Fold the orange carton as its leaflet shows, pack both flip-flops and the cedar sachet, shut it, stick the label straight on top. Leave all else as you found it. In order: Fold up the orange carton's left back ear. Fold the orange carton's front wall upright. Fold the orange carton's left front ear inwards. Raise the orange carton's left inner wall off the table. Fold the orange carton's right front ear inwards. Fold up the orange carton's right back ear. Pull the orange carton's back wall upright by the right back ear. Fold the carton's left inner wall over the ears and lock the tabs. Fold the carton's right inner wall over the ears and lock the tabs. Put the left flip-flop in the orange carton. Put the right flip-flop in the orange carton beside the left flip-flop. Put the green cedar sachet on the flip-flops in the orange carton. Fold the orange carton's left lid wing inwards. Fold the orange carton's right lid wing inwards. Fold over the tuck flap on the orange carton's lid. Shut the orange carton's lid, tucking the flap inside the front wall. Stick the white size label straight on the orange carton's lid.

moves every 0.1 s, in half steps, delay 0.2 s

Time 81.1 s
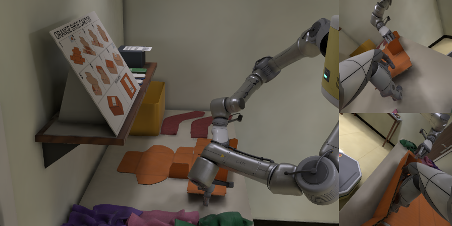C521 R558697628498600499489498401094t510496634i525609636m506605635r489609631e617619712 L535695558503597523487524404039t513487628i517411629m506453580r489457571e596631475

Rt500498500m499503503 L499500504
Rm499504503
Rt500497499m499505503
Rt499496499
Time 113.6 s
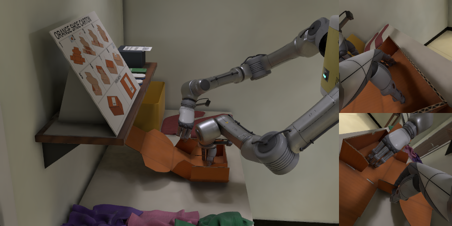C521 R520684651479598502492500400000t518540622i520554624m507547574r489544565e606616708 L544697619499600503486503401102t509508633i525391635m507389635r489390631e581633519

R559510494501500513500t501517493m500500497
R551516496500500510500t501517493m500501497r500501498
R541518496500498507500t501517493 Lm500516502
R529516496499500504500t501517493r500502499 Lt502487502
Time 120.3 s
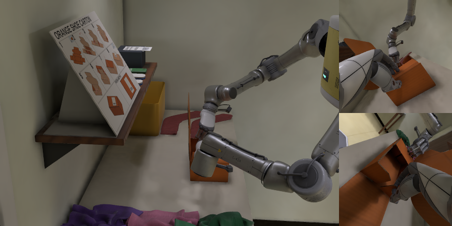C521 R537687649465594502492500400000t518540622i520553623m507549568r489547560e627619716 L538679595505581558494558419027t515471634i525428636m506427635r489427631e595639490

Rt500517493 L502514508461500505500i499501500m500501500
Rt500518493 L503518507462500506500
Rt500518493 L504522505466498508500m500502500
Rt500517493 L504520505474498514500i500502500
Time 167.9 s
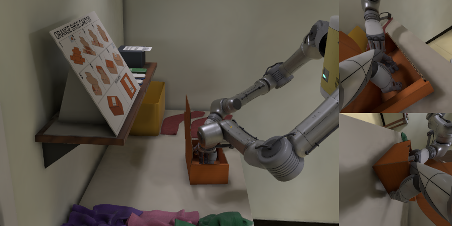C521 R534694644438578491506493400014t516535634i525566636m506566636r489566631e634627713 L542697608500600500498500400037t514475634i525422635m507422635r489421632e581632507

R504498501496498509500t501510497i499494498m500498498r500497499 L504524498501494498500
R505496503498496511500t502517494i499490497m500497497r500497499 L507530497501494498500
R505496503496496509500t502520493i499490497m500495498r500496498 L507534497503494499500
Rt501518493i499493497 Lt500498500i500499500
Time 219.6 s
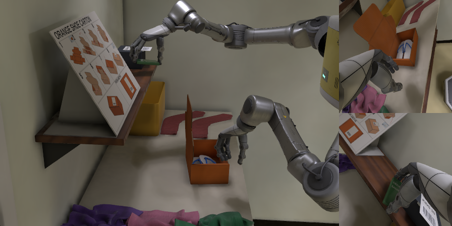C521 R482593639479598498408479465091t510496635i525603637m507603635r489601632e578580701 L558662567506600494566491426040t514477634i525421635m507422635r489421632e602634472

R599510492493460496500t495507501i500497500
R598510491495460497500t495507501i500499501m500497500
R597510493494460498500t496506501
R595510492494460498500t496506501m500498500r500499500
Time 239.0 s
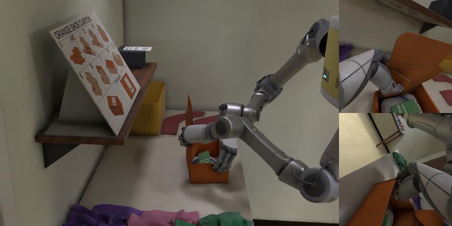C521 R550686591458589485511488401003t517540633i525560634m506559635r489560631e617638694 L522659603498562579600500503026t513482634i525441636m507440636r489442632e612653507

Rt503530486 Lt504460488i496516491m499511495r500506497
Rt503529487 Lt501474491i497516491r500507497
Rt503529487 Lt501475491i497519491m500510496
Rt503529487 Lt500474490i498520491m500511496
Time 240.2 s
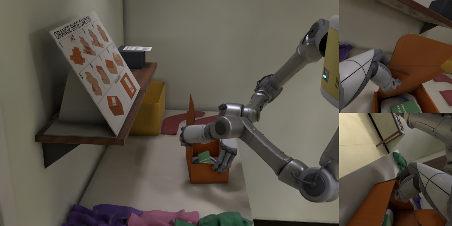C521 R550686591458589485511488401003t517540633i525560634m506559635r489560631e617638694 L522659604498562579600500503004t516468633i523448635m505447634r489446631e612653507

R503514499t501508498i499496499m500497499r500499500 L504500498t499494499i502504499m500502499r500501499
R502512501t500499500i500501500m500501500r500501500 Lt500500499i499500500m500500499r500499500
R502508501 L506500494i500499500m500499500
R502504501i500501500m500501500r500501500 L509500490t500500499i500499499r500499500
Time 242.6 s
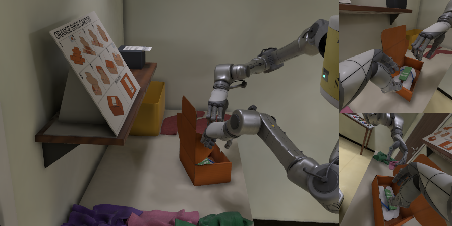C521 R552655627500598479459481411047t513519634i525582635m506582635r489584631e624610721 L549656585521584551586508450036t514476634i525423636m506424635r489423631e604634471

R492476562493526471500 L527506528485530514500
R492476562491524470500 L516508544487528520500
R493478560490524472500 L507510561488526525500
R489478555491526474500 L502512569489524527500
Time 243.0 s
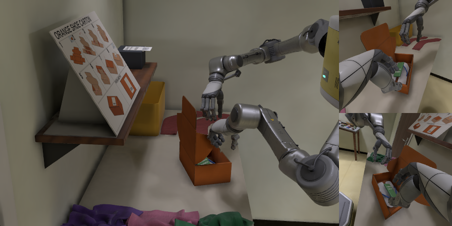C521 R551650640516595472440487421047t513519634i525582635m506582635r489584631e627601726 L555657589522591535572509431036t514476634i525423636m506424635r489423631e596628471

R484478542487528479500 L501512570491524528500
R477478530485532483500 L502512569491524528500
R472480520483532486500 L503512567491524528500
R471480514483532489500 L503512567491524528500
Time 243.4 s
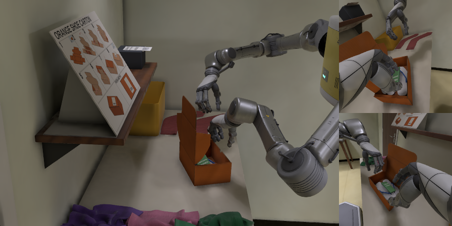C521 R548645651526588459424492436047t513519634i525582635m506582635r489584631e630594729 L555660603509596525556516419036t514476634i525423636m506424635r489423631e588630483

R473482515482534490500 L502512569490524529500
R474482516482534490500 L502514569490524529500e468490565
R474480516482534490500 L503514567491524528500
R475482515482532490500 L503514567493524529500
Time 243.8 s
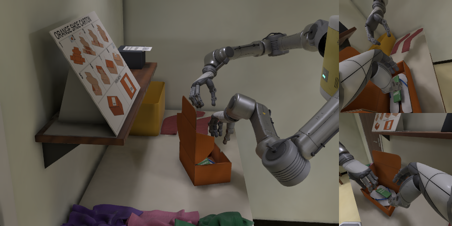C521 R542641654521579443410493457047t513519634i525582635m506582635r489584631e633594730 L554664617493598517537519409036t514476634i525423636m506424635r489423631e582630497

R475482515482532490500 L503514567493524529500
R475482515482534490500 L503514567491526528500
R471484514482532490500 L503514567491526528500
R463490511485528490500 L500514565491524528500
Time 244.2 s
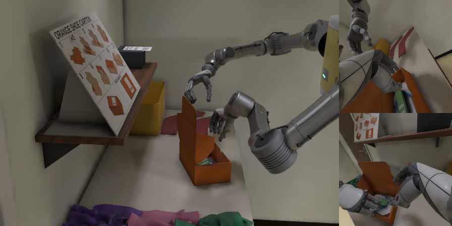C521 R535637658510568428402496483047t513519634i525582635m506582635r489584631e636592731 L554667633474596513514517402036t514476634i525423636m506424635r489423631e576627515

R439500507490520493500 L498518557493520524500
R417510502 L495526543495516518500
R406514497 L489538524498510511500
R412514494500502500500 L484546506
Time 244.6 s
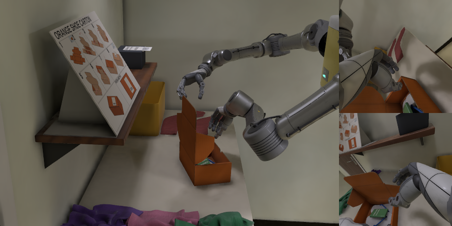C521 R525636660503562422400501497047t513519634i525582635m506582635r489584631e634594730 L553671645461591513498513401036t514476634i525423636m506424635r489423631e574625525

R448506494 L488546497
R485500497 L495540497502500501500
L501536498
L503530499
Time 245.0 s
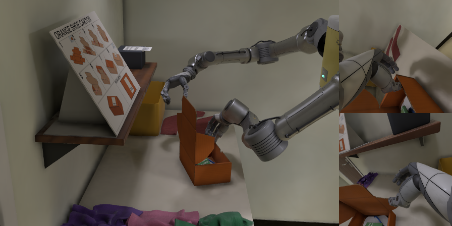C521 R509639660502561421400501498047t513519634i525582635m506582635r489584631e620602723 L549680647458590513495512401036t514476634i525423636m506424635r489423631e576627529

R502498497 L499518497t500499500
hold
L501500496
hold
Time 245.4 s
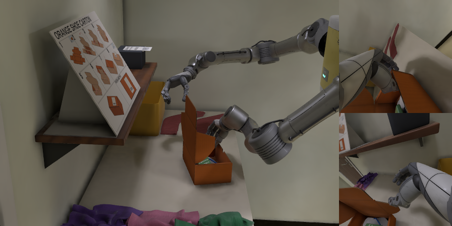C521 R510639660502562421400501498047t513519634i525582635m506582635r489584631e620602723 L549686647458590513494512401036t514475634i525423636m506424635r489423631e579630530

hold
hold
hold
R502496497 L504496498
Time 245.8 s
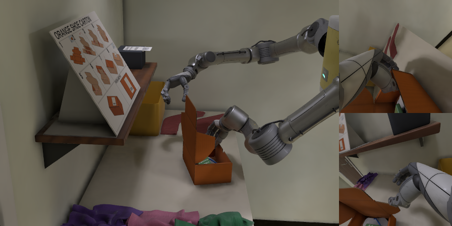C521 R510639660502562421400501498047t513519634i525582635m506582635r489584631e620602723 L549686647458590513495512401036t514475634i525423636m506424635r489423631e579631529

hold
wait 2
Lt501496500i500504500m500504500r500503500
Lt501495500i500506500m500505500r500504500
Lt501495500m500505500r500504500
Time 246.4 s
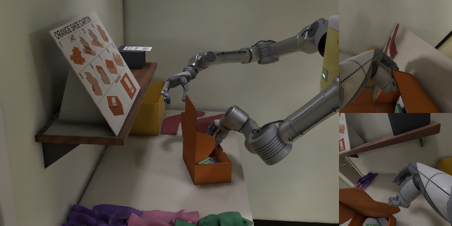C521 R510639660502562421400501498047t513519634i525582635m506582635r489584631e620602723 L549686647458590513495512401034t514474634i525424636m506424635r489423631e579631529

Lt501495500i500506500m500505500r500504500
Lt501496500i500506500m500505500r500504500
Lt501496500i500506500m500505500r500504500
Lt501496500i500506500m500505500r500504500
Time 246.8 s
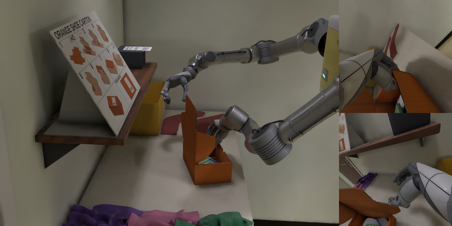C521 R510639660502562421400501498047t513519634i525582635m506582635r489584631e620602723 L549686647458590513494512401023t515469634i525431636m506430635r489428631e579630529

Lt501496500i500506500m500505500r500504500
Lt501495500i500501500m500505500r500504500
Lt501495500i500500499m500505500r500504500
Lt501495500m500505500r500504500
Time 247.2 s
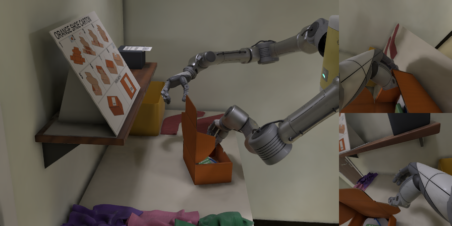C521 R510639660502562421400501498047t513519634i525582635m506582635r489584631e620602723 L549685647458590513494512401013t516465634i525436636m506437636r489433631e579630529

Lt501495500m500501500r500504500
Lt501495500m500500499r500504500
Lt501494498i499504499m500504498r500506500
Lt502482493i498511496m500509496r500505500
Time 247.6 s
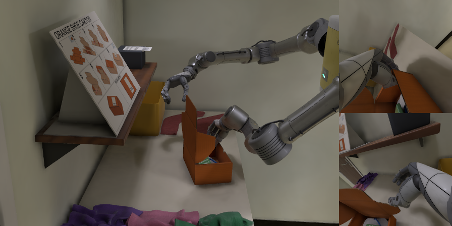C521 R510639660502562421400501498047t513519634i525582635m506582635r489584631e620602723 L549685647458590513494512401009t516462635i525435636m507438636r489438631e579630529

Lt503471486i497517493m499513494r500504498
Lt504468484i498518492m499512494r500505498
Lt503469485i498517493r500505498
Lt503470485r500504498
Lt502473488i497515494m499511495r500504498
Lt503471487i497516494r500505498
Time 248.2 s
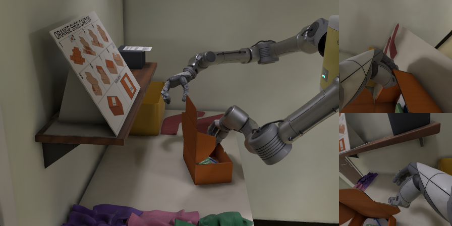C521 R510639660502562421400501498047t513519634i525582635m506582635r489584631e620602723 L549686647458590513494512401004t517459634i525437635m506440635r488441631e579630529

R494514494502496501500 L501498498t503470486i498517493m499512495r500504498
R481544485502488501500 L501502498t503470486i498517493
R473568479500482500500 L501506498t503470486r501504498
R473578479500482500500 L502510497t503470486
R481574485500488500500 L502514497t502470486
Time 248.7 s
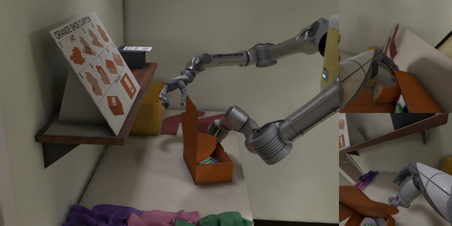C521 R507645658506562422400500492047t513519634i525582635m506582635r489584631e617605721 L549686647458590513494512401004t517459634i525438635m506440636r488441631e579630529

R497566493 L502516497t502470486
R511546502 L502518497t502470486
R518526505 Lt504469485m500511495r500503499
R521508505 Lt504469485
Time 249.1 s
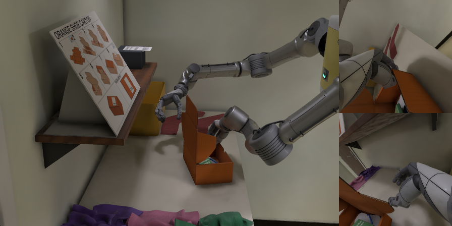C521 R505660656512561422401501485047t513519634i525582635m506582635r489584631e610615711 L549686647458590514494513401004t517459634i525438635m505440636r489441631e579631530

R525502502 Lt504469485
R531498501e519492518 Lt504469485
R537496499 Lt504469485
R544494489 Lt504469485
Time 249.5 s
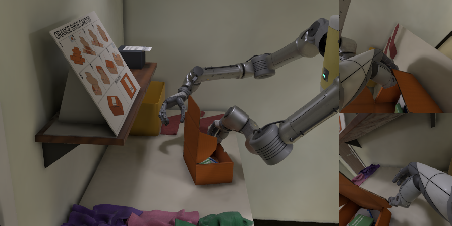C521 R509662657512562422401500485046t514520634i525582635m506582635r489584631e613616712 L549686647458590514494513401004t517459634i525438635m505440636r489441631e579631530

R546492478t500498501 Lt504469485
R543492464 Lt504469485
R538490451t499496501 Lt504469485
R531490439 Lt504469485
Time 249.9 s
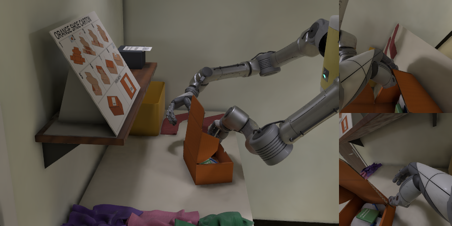C521 R519661653511562422401500486045t514521634i525582635m506582635r489584631e622614718 L549686647458590514494513401004t517459634i525438635m505440636r489441631e579631530

R520488434 Lt504469485
R510490435 Lt504469485
R501490441t500498500 Lt504469485
R499494456 Lt504469485
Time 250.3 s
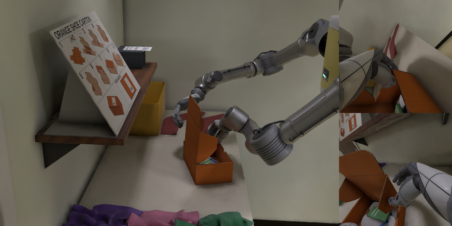C521 R523659642512562422401500485048t513518635i525582635m506582635r489584631e623614718 L549686647458590514494513401004t517459634i525438635m505440636r489441631e579631530

Lt504469485
R500498493 Lt504469485
Rt500501499 Lt504469485
R501498498t500502499 Lt504469485
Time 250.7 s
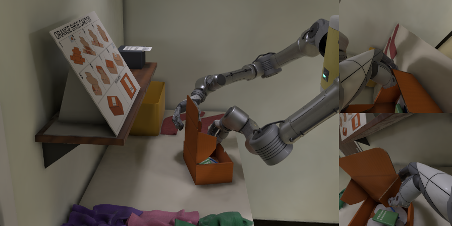C521 R523658635512562422401501485050t513516635i525582635m506582635r489584631e621616716 L549686647458590514494513401004t517459634i525438635m505440636r489441631e579631530

Ri500497500m500497500r500497500 Lt504469485
R499498497t500501500i500496500m500495500r500495500 Lt504469485
R499498494i500496500 Lt504469485
R497498493i500496500m500495500r500496500 Lt504469485
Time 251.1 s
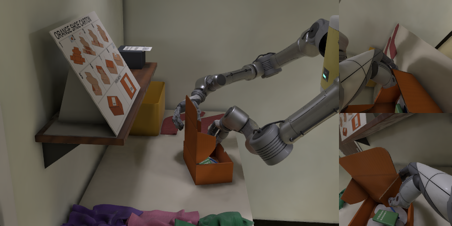C521 R523658635512562422401501485047t513518634i525581635m506581635r489582631e621616716 L549686647458590514494513401004t517459634i525438635m505440636r489441631e579631530

R497498491i500496500m500495500r500496500 Lt504469485
R497500491i500496500r500496500 Lt504469485
R497500491i500496500m500495500r500496500 Lt504469485
R497500493500500500500i500496500m500495500r500496500 Lt504469485
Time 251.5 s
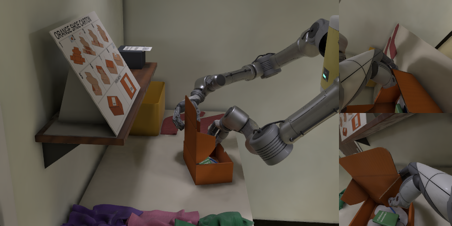C521 R522658634512562422401500485041t513517634i525576635m506574635r489577631e620616716 L549686647458590514494513401004t517459634i525438635m505440636r489441631e579631530

R497500493i500496500r500496500 Lt504469485
R497500493i500496500m500495500r500496500 Lt504469485
R497500493i500496500m500495500r500496500 Lt504469485
R499500494i500496500m500495500r500496500 Lt504469485
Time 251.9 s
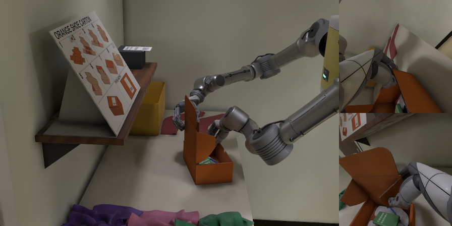C521 R521658633512562422401500485036t513517634i525571635m506569635r489572631e619617715 L549686647458590514494513401004t517459634i525438635m505440636r489441631e579631530

R499500494i500496500m500495500r500496500 Lt504469485
Ri500496500m500495500r500496500 Lt504469485
R499500494i500496500m500495500r500496500 Lt504469485
Ri500495500m501500500r500496500 Lt504469485
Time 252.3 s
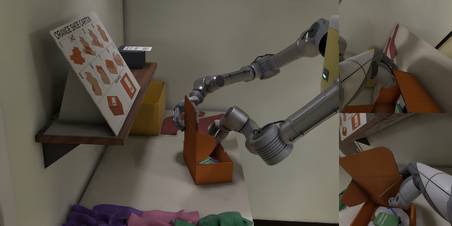C521 R521658632512562422401501485030t513517634i525565635m506562635r489566631e618617714 L549686647458590514494513401004t517459634i525438635m505440636r489441631e579631530

Ri500495500r500496500 Lt504469485
R499498497i500495500m500502500r500496500 Lt504469485
Ri500495500r500496500 Lt504469485
Rt501515499i499495498m499496499r500495500 Lt504469485
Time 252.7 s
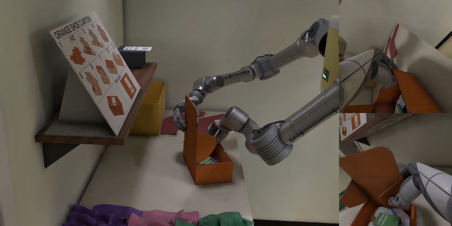C521 R520659631512562422401501485028t513517634i525561636m507562635r489562631e618617714 L549686647458590514494513401004t517459634i525438635m505440636r489441631e579631530

Rt503528495i498490495m500493497 Lt504469485
Rt504537490i497486492m500490495r500496498 Lt504469485
Rt502526492i497486493m500493497r500494497 Lt504469485
Rt499514496i498485494m500493498r500496498 Lt504469485
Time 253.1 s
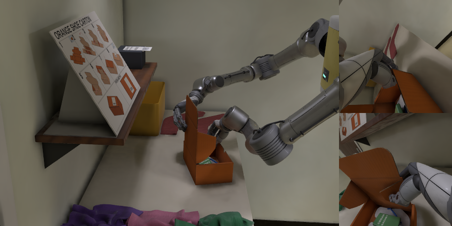C521 R520659631512562422401500485008t516532633i524555634m506557634r489557631e618617714 L549686647458590514494513401004t517459633i525438635m505440636r489441631e579631530

Rt499515495i498484494m499493498r500497499 Lt504469485
Rt499519493i497484493m499492497 Lt504469485
Rt499519494i494490496m499496499 Lt504469485
Rt499523492i495488494m500495498 Lt504469485
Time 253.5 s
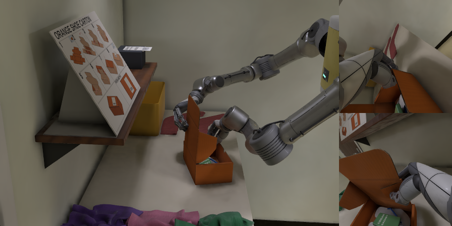C521 R520659631512562422401501485004t516532633i528551633m506553633r489555630e618618714 L549686647458590514494513401004t517459634i525438635m505440636r489441631e579631530

Rt498519494i498488494m500495498 Lt504469485
Rt498517494i497489494 Lt504469485
Rt498518494i498488494m500495497 Lt504469485
R500502500t498522492i498486493m500494496 Lt504469485
Rt498525491i500484492m500493496r500498499 Lt504469485
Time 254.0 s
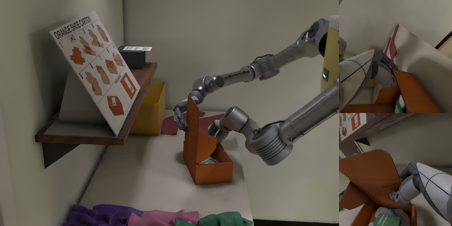C521 R520658631512562422401500485004t516533633i522552634m506554634r489555630e618617714 L549686647458590514494513401004t517459633i525438635m505440636r489441631e579631530

Rt498526490i499483492 Lt504469485
Rt499530488i496482492m499489495 Lt504469485
Rt498530488i496481491m498488495 Lt504469485
Rt498523493i497486494m498491497 Lt503476490i498513495m500508496r500503499
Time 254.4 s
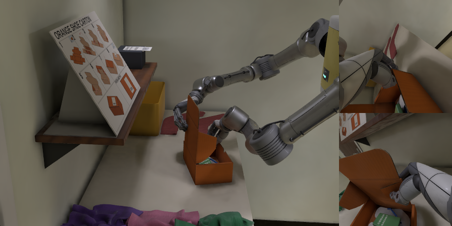C521 R520659631512562422401500485003t516533633i524552634m507553633r489555630e618618714 L549686647458590514494513401004t517459633i525438635m505440636r489441631e579631530

R504500498t499509498i499496498m498498498r500499500 L502514497t501492498i499504499m500503499r500501500
R506502499t500501500i501501500m499502500r500501500 L502512497t500501500i500499500m500499500r500499500
R508502498500498500500t500500499i502502500m500502499r500502500 L501508498
R508502498m500502499r500502500 L499504497i500499500m500499500r500499500
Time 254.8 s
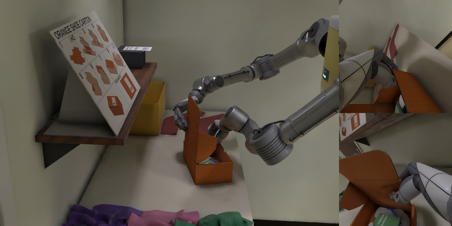C521 R520658631512562422401500485004t516532633i522551634m508552634r489554630e618617714 L549686647458590514494512401005t517459634i524438635m506440636r489441631e579631530

R508500503t500500499i500501499r500502500 L502496497t500500499r500499500e493492500
R509498508t500498499i500503499m500503499r500503500 L502490497t500502500i500497500m500497500r500497500e493490500
R508498517t499495500i500512500m500509500r500508500 L504480498t499507500i500493500m500491499r500491500
R508498524t499492501i500517500m500514501r500510500 L507468497t498511500i500489500m500487499r500491500
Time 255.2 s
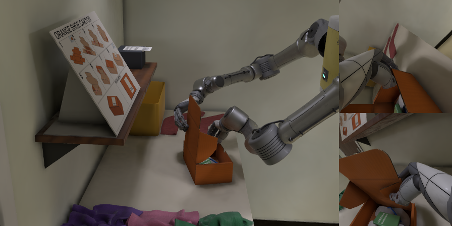C521 R521659632513562422401500484009t515530633i525555635m508556634r489557630e619617714 L549686647458590513494512401008t517461634i524435635m506438636r489439631e579630530

R508500532t498489501i499521499m499518500r500513501 L513454495t498512500i500488500m501488499r500490500
R507498536t498490501i500514500m499514501r500512501 L518442488i500493500m501493500r500491500
R508492549t499493500i500505501m499507501r500510501 L526434476501498498500
R511486558t500501500 L528432466504492498500i500501500
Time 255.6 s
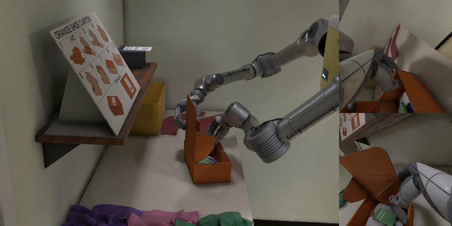C521 R522659637512562422401501485034t514521634i524572634m508570634r489568630e621615717 L550680647458590513495512401030t515471634i524425635m506426635r489430631e577628528

R518478563502496501500t501504500 L516438465508482496500
R525472560505492503500t501505500m500499500 L501448469511474491500
R527478545508484506500t501504500 L492454476512468489500
R531490526513474509500t501503500 L488458478515466488500
